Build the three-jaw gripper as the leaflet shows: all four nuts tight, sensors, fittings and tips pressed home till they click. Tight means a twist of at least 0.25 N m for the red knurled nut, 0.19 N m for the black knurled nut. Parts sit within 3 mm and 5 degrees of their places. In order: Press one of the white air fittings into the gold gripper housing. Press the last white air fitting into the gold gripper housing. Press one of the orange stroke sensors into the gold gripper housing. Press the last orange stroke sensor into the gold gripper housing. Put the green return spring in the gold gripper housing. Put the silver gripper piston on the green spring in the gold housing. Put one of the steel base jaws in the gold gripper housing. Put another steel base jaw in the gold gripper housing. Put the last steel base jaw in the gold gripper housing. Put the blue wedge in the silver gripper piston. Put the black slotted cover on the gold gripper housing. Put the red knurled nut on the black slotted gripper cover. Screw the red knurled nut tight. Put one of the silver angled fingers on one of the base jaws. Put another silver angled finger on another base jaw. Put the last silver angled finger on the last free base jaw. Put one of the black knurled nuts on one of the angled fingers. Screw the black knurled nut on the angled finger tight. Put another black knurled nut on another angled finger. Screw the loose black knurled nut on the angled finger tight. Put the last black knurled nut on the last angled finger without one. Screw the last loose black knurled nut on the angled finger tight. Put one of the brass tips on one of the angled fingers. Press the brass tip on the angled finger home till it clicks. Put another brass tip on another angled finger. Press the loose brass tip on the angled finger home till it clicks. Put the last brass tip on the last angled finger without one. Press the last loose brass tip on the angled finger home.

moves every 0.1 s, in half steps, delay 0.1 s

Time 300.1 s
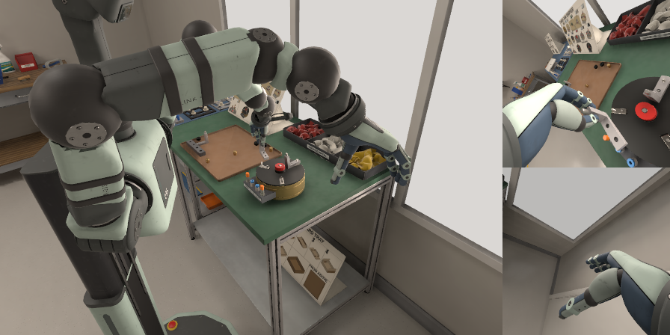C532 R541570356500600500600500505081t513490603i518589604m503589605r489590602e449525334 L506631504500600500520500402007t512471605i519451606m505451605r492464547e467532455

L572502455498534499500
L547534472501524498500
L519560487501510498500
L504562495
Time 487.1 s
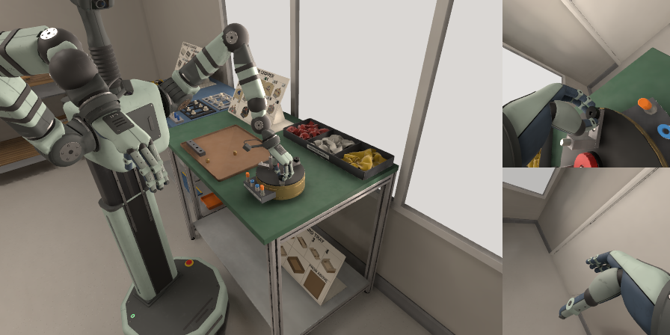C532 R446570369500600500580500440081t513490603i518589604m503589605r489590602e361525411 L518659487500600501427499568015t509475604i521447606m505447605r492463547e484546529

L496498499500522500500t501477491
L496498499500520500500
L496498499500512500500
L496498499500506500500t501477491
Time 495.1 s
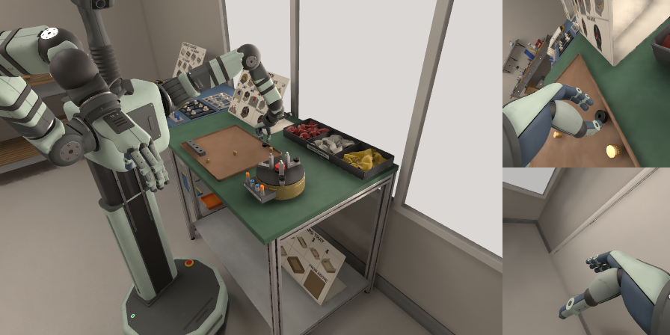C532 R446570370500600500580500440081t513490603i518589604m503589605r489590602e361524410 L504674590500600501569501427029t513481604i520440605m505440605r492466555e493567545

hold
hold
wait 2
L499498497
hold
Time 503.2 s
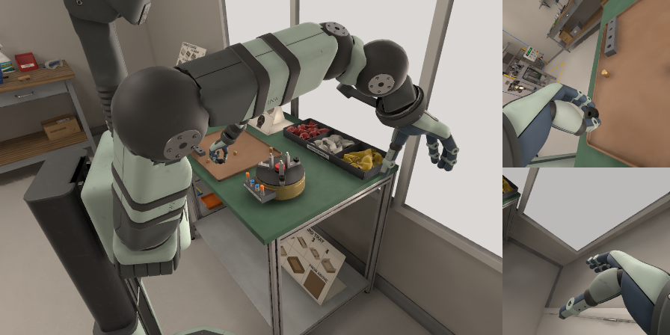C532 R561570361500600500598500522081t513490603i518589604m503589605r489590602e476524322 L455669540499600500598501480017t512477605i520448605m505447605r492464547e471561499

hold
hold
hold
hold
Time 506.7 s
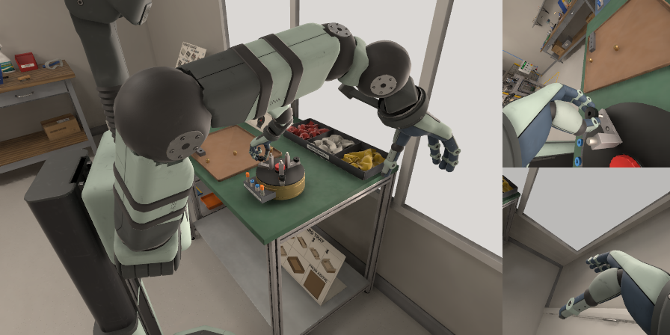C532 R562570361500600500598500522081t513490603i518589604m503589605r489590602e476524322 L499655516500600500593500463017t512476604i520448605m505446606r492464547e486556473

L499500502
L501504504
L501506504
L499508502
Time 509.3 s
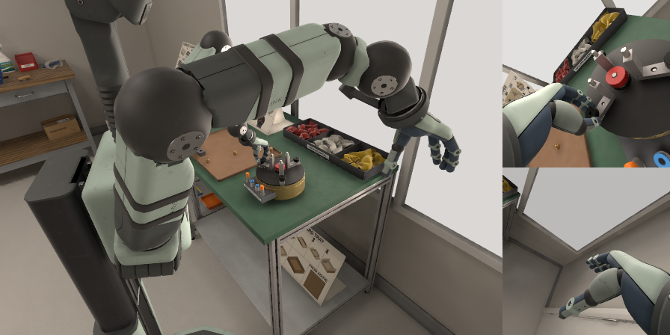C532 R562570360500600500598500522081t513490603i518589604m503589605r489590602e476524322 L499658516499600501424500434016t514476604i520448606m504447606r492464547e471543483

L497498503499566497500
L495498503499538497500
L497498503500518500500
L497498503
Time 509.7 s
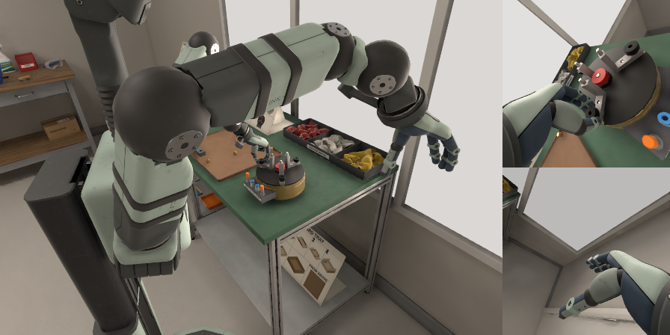C532 R562570361500600500598500522081t513490603i518589604m503589605r489590602e476524322 L499658516500600501403500475017t514476604i521447606m505446606r492464547e462545495

hold
hold
L497498501500500500500
Lt497488497m500507497
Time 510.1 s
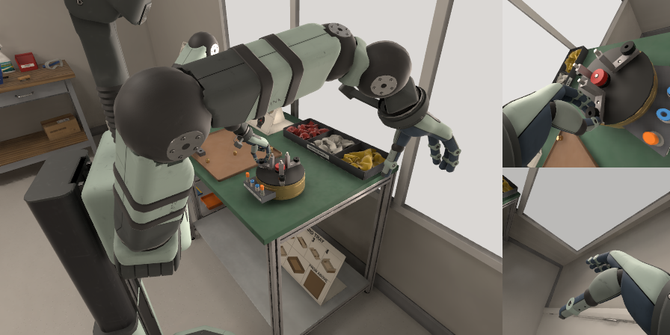C532 R562570360500600500598500522081t513490603i518589604m503589605r489590602e476524322 L499658516500600501402500478017t514476604i521447606m505446606r492464547e461545495

hold
hold
hold
Lt499494498i499503499m500504498
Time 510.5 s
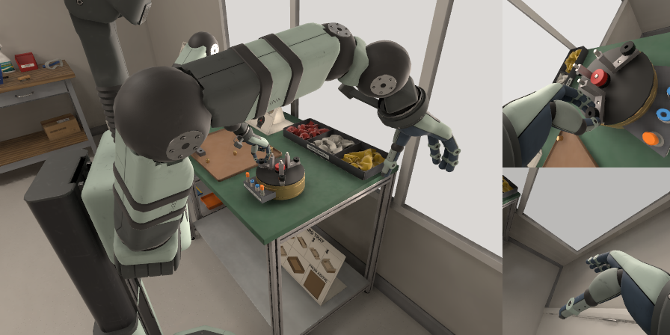C532 R562570361500600500598500522081t513490603i518589604m503589605r489590602e476524322 L499658516500600501402500478017t513476605i521448606m505446606r492464547e461545495

L496498505499496502500t501500500i500499500m500501500
L496498505499488502500t500501500m500499500
L495498503500476500500i500499500
L496500501500456500500t499501500m500499500
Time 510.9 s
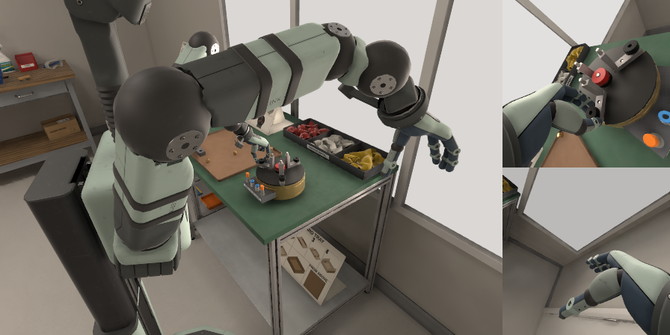C532 R562570361500600500598500522081t513490603i518589604m503589605r489590602e476524322 L499658516500600501405500469020t514478605i521445606m505445607r492464547e462544494

L497500501500438500500i500499500m500499500
L498500499500426500500t500505500i499496500m500495500e546490439
L499498497500422500500t500505500i499494499m500495499r500501504
L499498497500420500500i499496499r500502505
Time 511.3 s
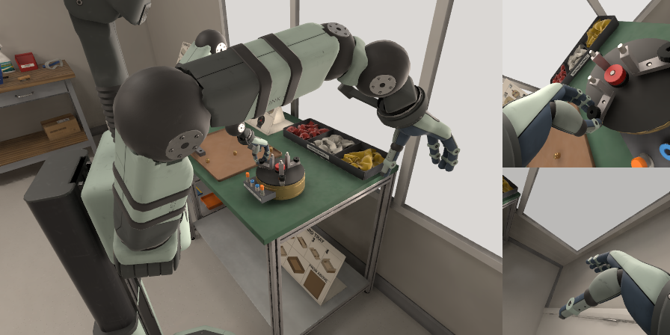C532 R562570361500600500598500522081t513490603i518589604m503589605r489590602e476524322 L499658517500600501427500431025t513480605i521443606m505442607r492464547e469543485

L499498497500416500500t499501500m500499499r500502506
L501498498500412500500t499498500r500501505
L498500499500404500500
L498500499500394500500
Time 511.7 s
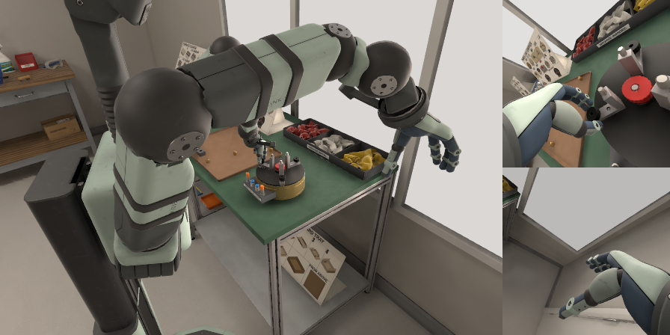C532 R562570360500600500598500522081t513490603i518589604m503589605r489590602e476525323 L499657516500600500483500401029t512482605i520440605m505440605r492467554e480545469

L498500499500390500500
L498500499500388500500
L498500499500388500500
L498500499500390500500
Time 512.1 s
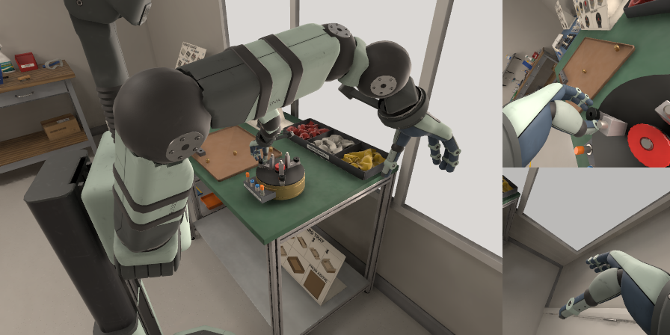C532 R562570360500600500598500522081t513490603i518589604m503589605r489590602e476525322 L499657516500600501561501421028t512481605i520440605m505440605r492466555e486551466

L496500501500402500500
L496500499500422500500
L496498499500452500500
L496498499498480499500
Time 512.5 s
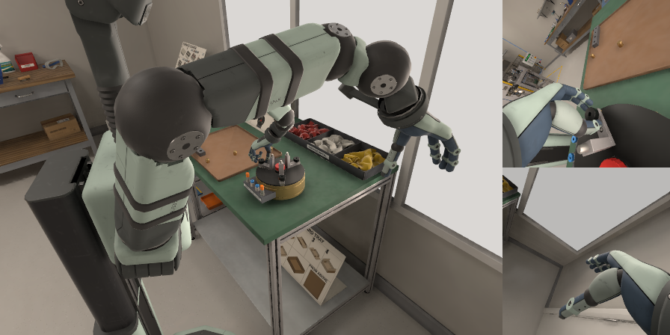C532 R562570361500600500598500522081t513490603i518589604m503589605r489590602e476525322 L499657517500600501597501476028t512481605i520440605m505440605r492466555e487559475

hold
hold
L501500498502506501500t500498500m500501500
L501500498502510501500t500495500i500503500m500504500
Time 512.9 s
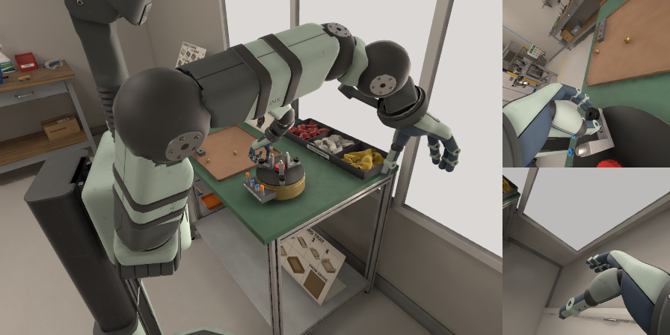C532 R562570360500600500598500522081t513490603i518589604m503589605r489590602e476525322 L499657516500600501598500480028t512481605i520440605m505440605r492466555e487560477

L499498497500518500500t500494500i500504500m500505500
L498498499500526500500t500494500i500504500m500505500
L498498499500542500500t500498500i500504500
L496498499500560500500t500500499i500504500m500500499
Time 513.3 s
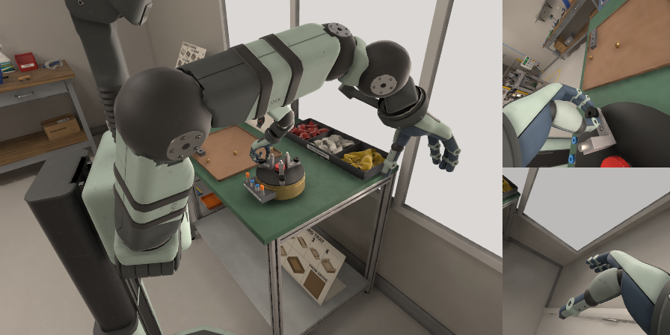C532 R562570361500600500598500522081t513490603i518589604m503589605r489590602e476525322 L499658516500600501593501464020t513476605i520444605m505444606r492466555e487559475

L496498499500584500500t500498499i500502500m500502499
L498500499499602502500t500488497i499503499m500505498
L496498499499608502500t501478494i499506498m500510497r500500498
L496498501500612500500t501472489i499510496m500513495
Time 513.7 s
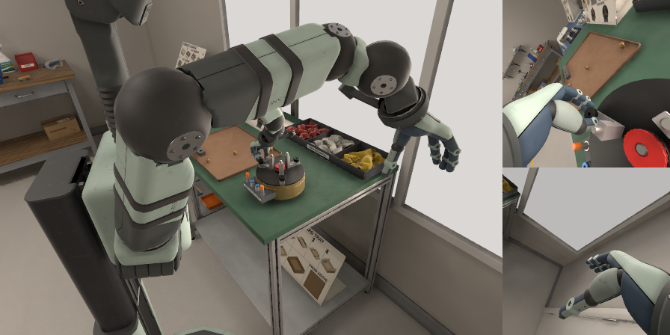C532 R562570360500600500598500522081t513490603i518589604m503589605r489590602e476524322 L500658516499600501551501414017t514476605i520447605m505445605r492466555e486552467

L495498503500610500500r500500497e484474497
L495498503500606500500t500476490
L494498504500598500500t499478491i498508497r500500498
L494500504500586500500t498479492r500500498e464484558
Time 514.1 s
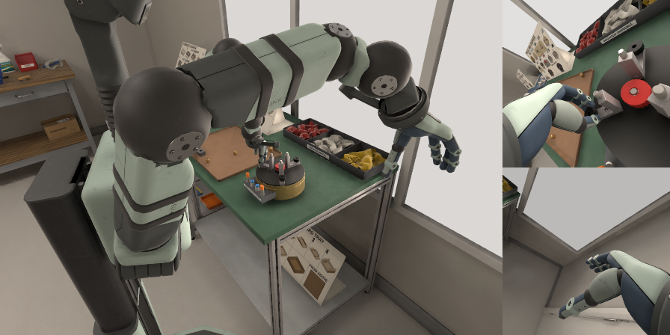C532 R562570360500600500598500522081t513490603i518589604m503589605r489590602e476524322 L500658516499600501473500404015t516473604i521447604m505445605r492466552e482546466

L494500504500580500500t498481493i498507498m499511496r500500498
L494498504500578500500t497481493r500500498
L496498505498580499500t497482493i499507498r500500498
L496500507498578499500t497483494r500499498
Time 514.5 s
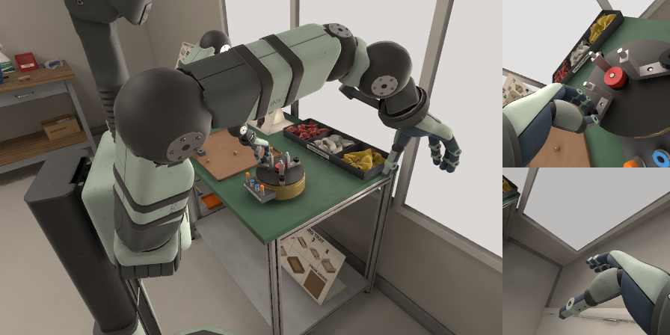C532 R562570360500600500598500522081t513490603i518589604m503589605r489590602e476524322 L499658515498600501423499436015t516473605i520447605m504445605r492466550e472543481

L496500507501572498500t496483494m501510496
L498498506501556498500r500499499
L498498506500528500500i499506498r500499499
hold
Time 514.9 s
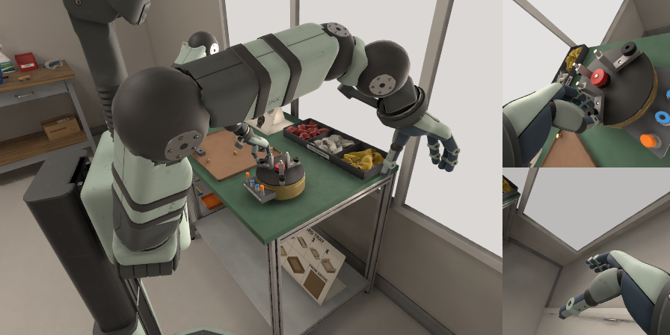C532 R562570360500600500598500522081t513490603i518589604m503589605r489590602e476524322 L499658515499600501403499478015t516474605i520447605m505445605r492465548e462545494

hold
hold
L498498499t495483494r500499499
hold
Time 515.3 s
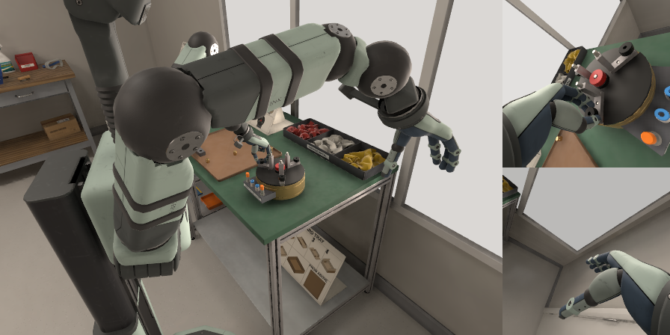C532 R562570360500600500598500522081t513490603i518589604m503589605r489590602e476524322 L499658515499600501402499479015t515474605i520447605m506445605r492465547e461545495

hold
hold
L498498499
hold
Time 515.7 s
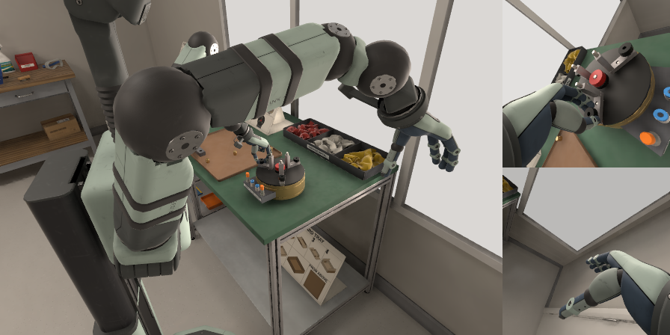C532 R562570361500600500598500522081t513490603i518589604m503589605r489590602e476524322 L499658515499600501402499479015t513474605i520447604m506444606r492464546e461545495

hold
hold
L498498499
Lt499484494i499504499
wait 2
L499498504t500486495m499510496
L499498508500498500500t500494499i500502500m500504499
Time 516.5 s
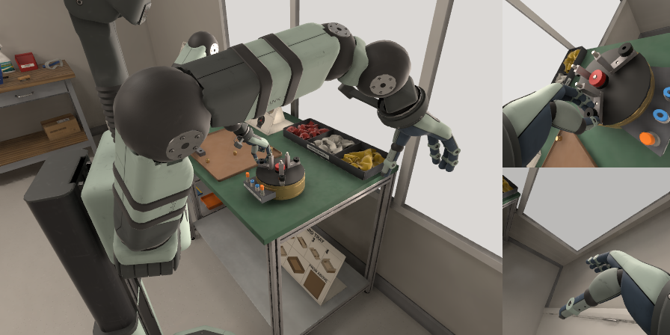C532 R562570361500600500598500522081t513490603i518589604m503589605r489590602e476524322 L499658515499600501402499479016t512474604i520447605m506444606r492464546e461545495

L499498508500490500500t499500500i500499500m500499500
L498500506501478498500t499500500
L499500504500456500500t499500500i500499500m500498500
L499500502500436500500i500499500m500498500
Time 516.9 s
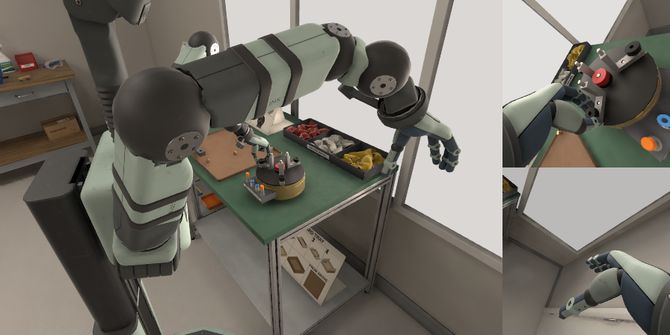C532 R562570360500600500598500522081t513490603i518589604m503589605r489590602e476524322 L499658516499600500406500467019t514477605i520446605m506444606r492464546e462545494

L498498499502426501500t499501499i500498500m500497500e548488438
L499498497502422501500t499504499i500495500m500496500r500501502
L499498497501420498500i499494500m500498500r500502505
L497500497500416500500t500504499i499496500r500502506
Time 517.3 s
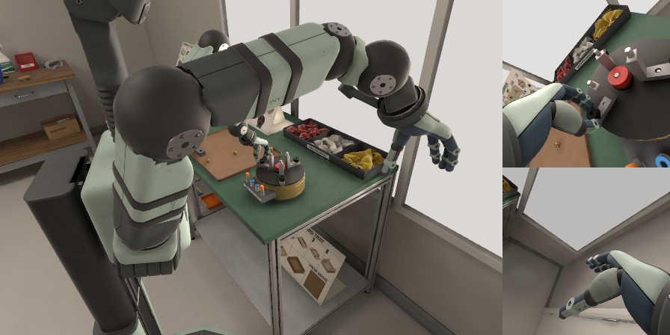C532 R562570361500600500598500522081t513490603i518589604m503589605r489590602e476524322 L499658516500600501443500418028t512481604i520441605m506440606r492465548e475543477

L498500499502410501500t500501500i500499501r500502505
L498500499502402501500i500501500r500501504
L496500499500396500500t501499500i500501500r500500503
L496500499500390500500
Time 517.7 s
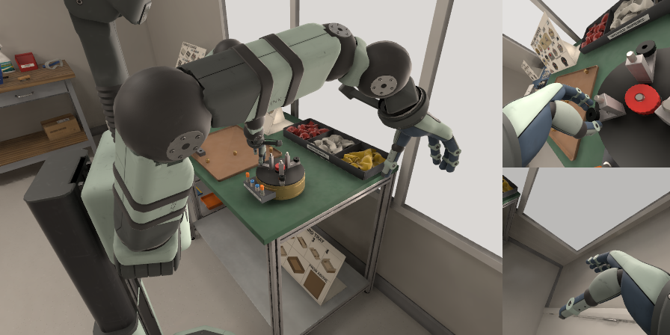C532 R562570360500600500598500522081t513490603i518589604m503589605r489590602e476524322 L499657516499600501501501400029t512482604i520440605m506440606r492467554e483546466

L498500499500388500500
L498500499500388500500
L496500499500390500500
L496500499500404500500
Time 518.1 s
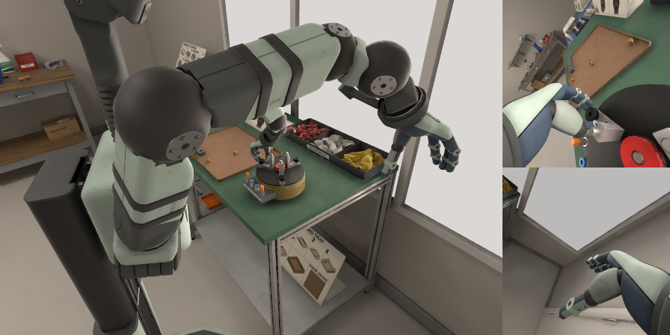C532 R562570360500600500598500522081t513490603i518589604m503589605r489590602e476524322 L500657516500600501576501435028t513481604i520441605m506440606r492466555e487553468

L496500499500420500500
L496498499500450500500
L496498499500480500500
hold
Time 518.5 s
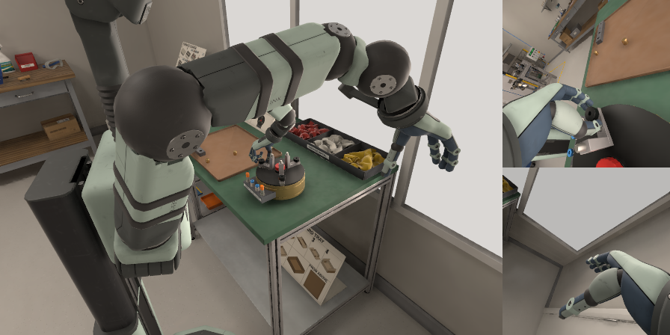C532 R562570361500600500598500522081t513490603i518589604m503589605r489590602e476524322 L499658516499600501598501479028t513481604i520441605m506440606r492466555e487560476

hold
L496500501498504499500t500501500m500502499
L496500501498510499500t500497500i500504500m500505499
L497498501500518500500m500506500
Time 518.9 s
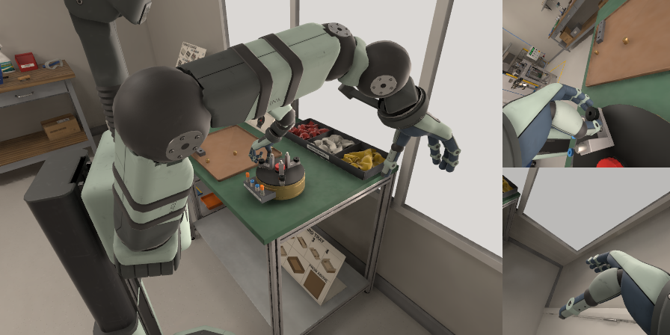C532 R562570360500600500598500522081t513490603i518589604m503589605r489590602e476524322 L499658516500600501597501478028t513481604i520441605m506441605r492466555e487560477

L498498499500526500500i500504500
L496498499500542500500t500497500i500505500m500504500
L498498499500560500500t500497500m500501500
L498498499500584500500t500496500i500501500m499503499
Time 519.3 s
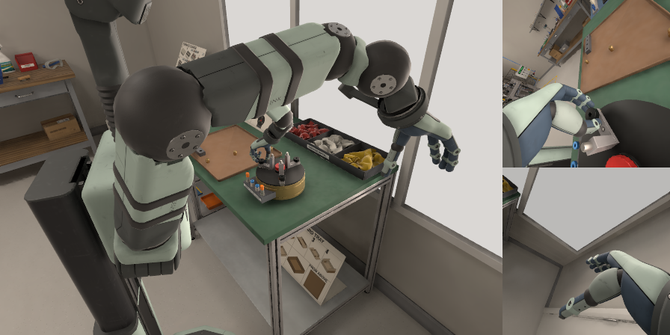C532 R562570361500600500598500522081t513490603i518589604m503589605r489590602e476524322 L499658517499600500588501453020t513479604i520446605m506446605r492466555e487557474

L496498499500602500500t500487496i499504498m499507497r500500498
L496498499500608500500t500478492i499509496m499511495
L496500499500610500500t500477491m500511495r500500497
L496498501500610500500t500477492i499510497m500513495
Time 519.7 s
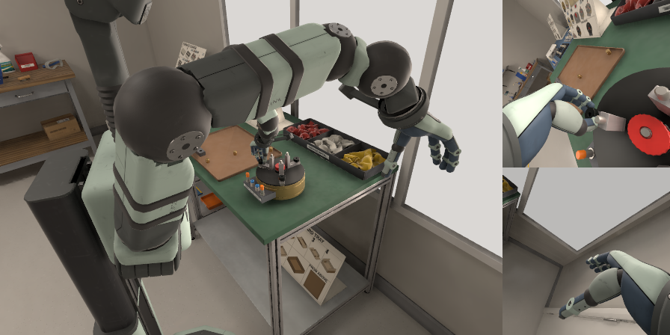C532 R562570360500600500598500522081t513490603i518589604m503589605r489590602e476524322 L499658516499600500531501405016t515476604i520448604m505447605r492466553e485550466

L495498503498608499500t499478492r500500498
L495500503498598499500r500500498e470482539
L495500503501588498500r500500498
L495498503500582500500t498479492i498508497m499512495r500500498
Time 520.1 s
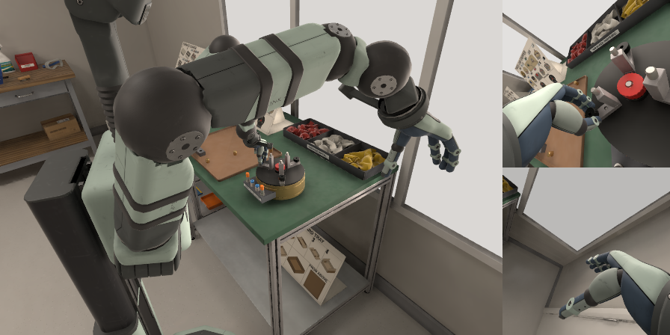C532 R562570360500600500598500522081t513490603i518589604m503589605r489590602e476524322 L499658516499600500456500410015t515476604i520449605m505447605r492466551e480544470

L494500504500580500500t498480493m499511495r500500498
L494500504498580499500t498481493r500499498
L494500504498576499500i499508497
L494500504500568500500r500499499
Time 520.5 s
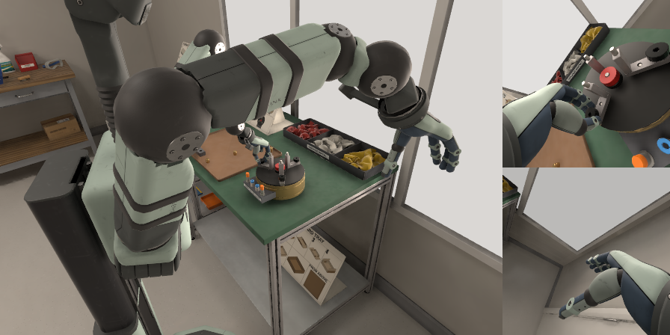C532 R562570360500600500598500522081t513490603i518589604m503589605r489590602e476524322 L499658516499600500413499450015t515476604i520448605m505447605r492465548e467543487

L494498504501550498500
L494500504500524500500
Lt497482493r500499499
L496498505500502500500
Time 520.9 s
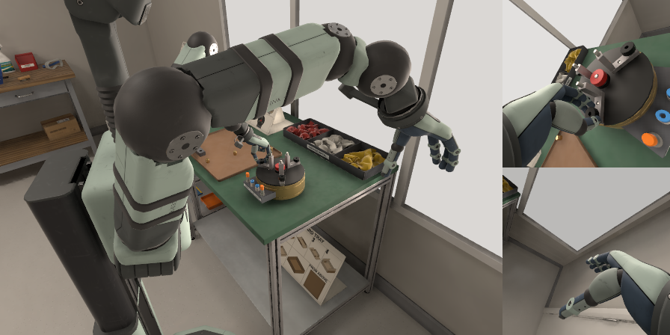C532 R562570361500600500598500522081t513490603i518589604m503589605r489590602e476524322 L499658516499600500403499478015t515475604i520448605m505447605r492465548e461545495

hold
Lt496481493m500512495
L497500501
hold
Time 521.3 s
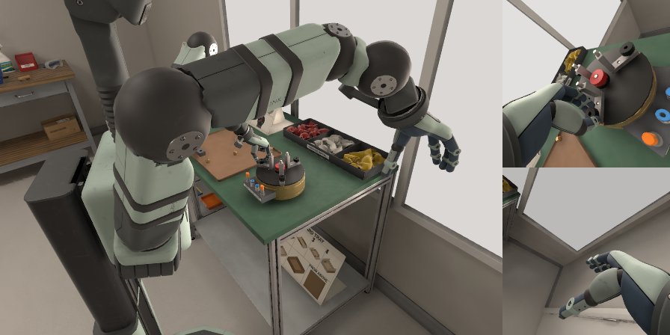C532 R562570360500600500598500522081t513490603i518589604m503589605r489590602e476524322 L499658516500600500402500479015t515475604i520448605m505447605r492464547e460545496

hold
hold
L496498505t498488497i499505499m500508497
L496498507499496502500t500498500i500501500m500501500
L496500507500488500500t500501500i500499500m500499500
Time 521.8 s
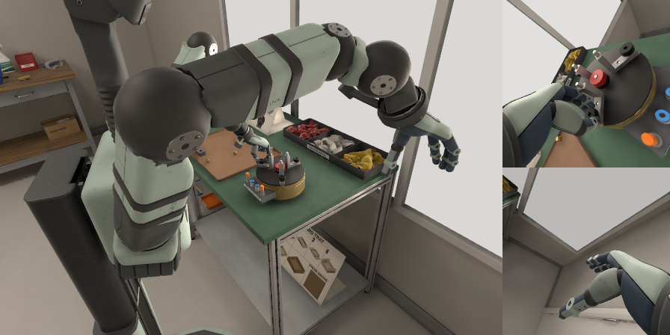C532 R562570360500600500598500522081t513490603i518589604m503589605r489590602e476524322 L499658516499600500402500478016t513476604i521448605m505446606r492464547e461545495

L494500506500476500500
L494500504499456502500t499500499i500499499m500499499
L497500503499436502500t499501500i500499500
L498500499500426500500t499504500i500497500m500496500e547490442
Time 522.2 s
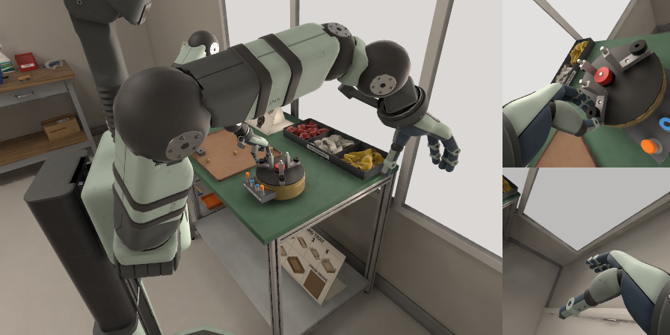C532 R562570361500600500598500522081t513490603i518589604m503589605r489590602e476524322 L499658516499600500408499460020t514478604i521446605m505445606r492464547e463544492

L499498497502422501500i499497500
L499498497502420501500t500503499
L499500497500416500500t500501500m500498500r500501502
L499500497500412500500i500499500r500502505
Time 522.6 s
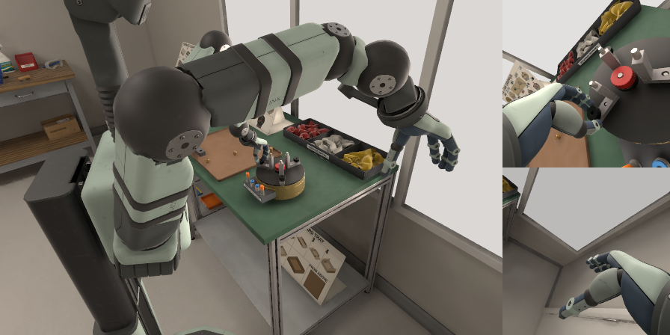C532 R562570361500600500598500522081t513490603i518589604m503589605r489590602e476524323 L499658517499600500445500417027t513481604i521442605m505441606r492464547e475543477

L498500499502404501500t500499501r500502506
L498498499502394501500i500499501r500501505
L498498499500388500500r500500504
L498500499500388500500
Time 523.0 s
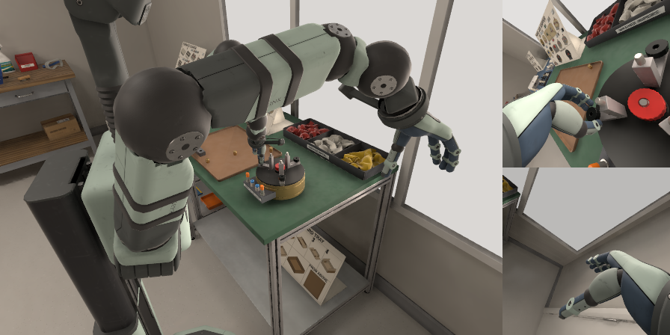C532 R562570360500600500598500522081t513490603i518589604m503589605r489590602e476524322 L499657516499600500513500401028t513481604i520441605m505440606r492466553e484548465

L498500499500388500500
L498500499500390500500
L498500499500402500500
L496500501500420500500
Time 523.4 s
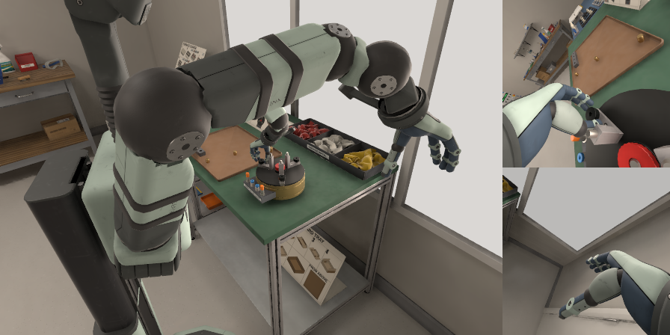C532 R562570360500600500598500522081t513490603i518589604m503589605r489590602e476524322 L499657516500600500583500444028t513481605i520441606m505440606r492466555e487555471

L496500499499452502500
L496498499499482502500
hold
hold
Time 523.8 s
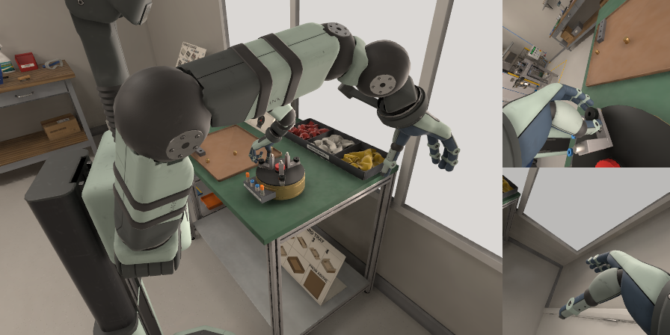C532 R562570361500600500598500522081t513490603i518589604m503589605r489590602e476524322 L499658517499600500598501480028t513481605i520441606m505440606r492466555e487561477

L499500497501504498500t499499500i500503500m500502500
L499500497501510498500t499496500i500506500m500505500
L498498499501518498500t500495500i500507500m500506500
L498498499500528500500t500495500m500506500
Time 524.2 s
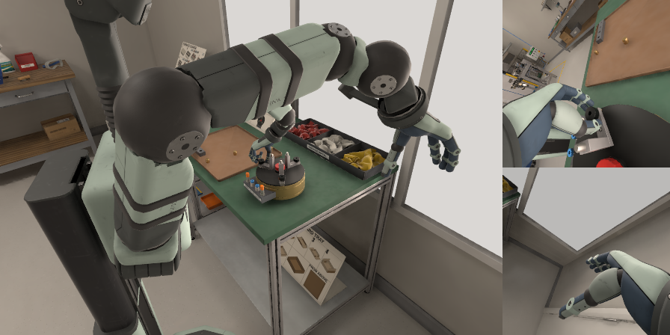C532 R562570361500600500598500522081t513490603i518589604m503589605r489590602e476524322 L499658516500600501597501475022t512479605i520445606m505443606r492466555e487559476

L496498499500542500500t500495500m500501500
L496500499500560500500t500492498i499505498m500505498
L498500499500582500500t501483494i498509497m500508496r500500498
L496498499500602500500t501480492i498510496m499510495
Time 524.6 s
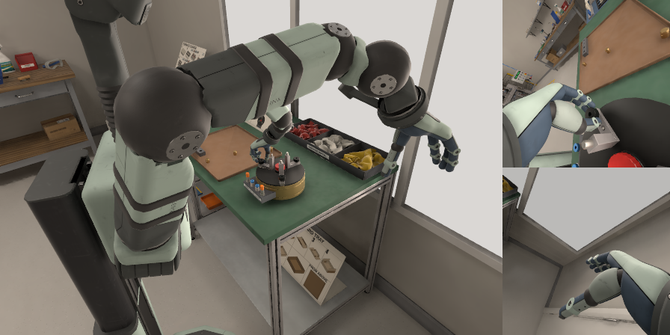C532 R562570361500600500598500522081t513490603i518589604m503589605r489590602e476524322 L499658516500600501581501441017t514476605i520448605m505445606r492466555e487554470

L496498499500610500500t500482494i498508497m499509496r500500498
L496498501500610500500t500481494i498510497m500510497r500500498
L496498501500612500500t500479492i498511496m500511496r500500498
L493498502500608500500t499478492m500510496r500500498
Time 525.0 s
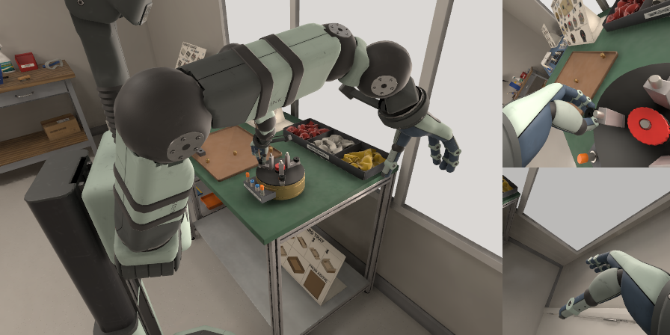C532 R562570360500600500598500522081t513490603i518589604m503589605r489590602e476524322 L500658516500600500522500402015t514476604i520449605m505447605r492466553e484548466

L493500502501596498500t499480493i499510497r500500498e470482540
L493500502501586498500t498482494i499509497m500509496r500500498
L495498503500580500500t498484495i499508498m500507497r500500498e453488571
L494500504500580500500t497485495i499507498r500500498
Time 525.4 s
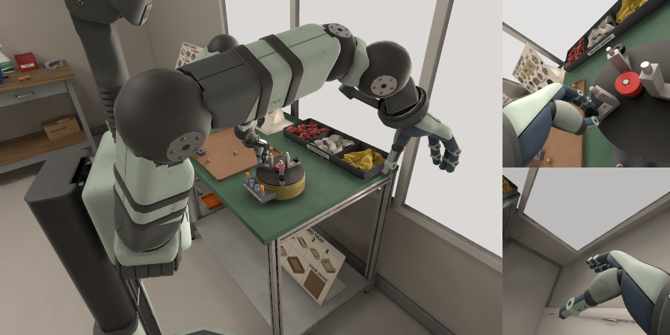C532 R562570360500600500598500522081t513490603i518589604m503589605r489590602e476525322 L499658516500600500451500413015t514476604i520449605m505447605r492466550e477544474

L494498504500578500500t497486496r500499498
L494498504500578500500t497487496m500507498
L496500505501572498500i498506498m500506498
L496500505501554498500t497488496r500499499
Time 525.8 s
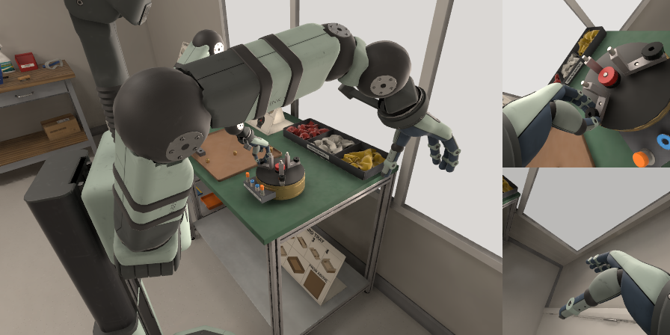C532 R562570360500600500598500522081t513490603i518589604m503589605r489590602e476524322 L499658516499600500411499454016t514476604i521449606m505446605r492465548e465543490

L496498505500528500500
Li499506498
L496500505t497487496i499507498m499507497
Lt498486496m499508497
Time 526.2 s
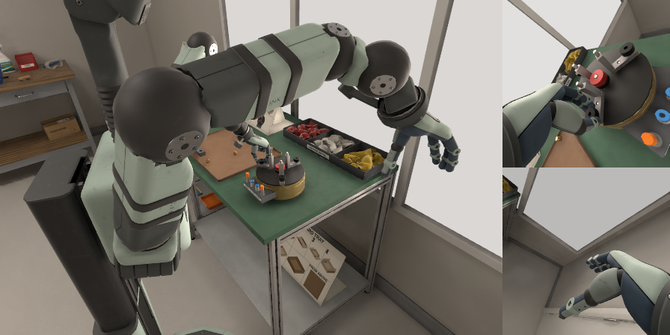C532 R562570360500600500598500522081t513490603i518589604m503589605r489590602e476524322 L499658516500600500402500479016t513476604i520448606m506446606r492464547e461545496

L498498499i499507498
hold
hold
hold
